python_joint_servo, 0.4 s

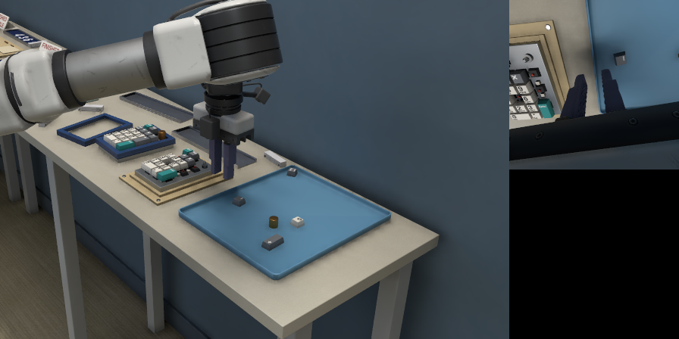R joints 34 106 -105 111 -79 70 52, 681 149 62, 0 0 -100, 35 -93 0, 21. Torso joints 627. Base. Camera 225 -798 593, 43 78 -45, 88 -47 3
arm.servo_j([0.596, 1.855, -1.835, 1.933, -1.381, 1.230, 0.903])
arm.gripper.move(0.021)
torso.move(0.627)
base.move(0.000, 0.000, 0.000)

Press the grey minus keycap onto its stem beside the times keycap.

arm.servo_j([0.668, 1.825, -1.876, 1.919, -1.418, 1.204, 0.785])
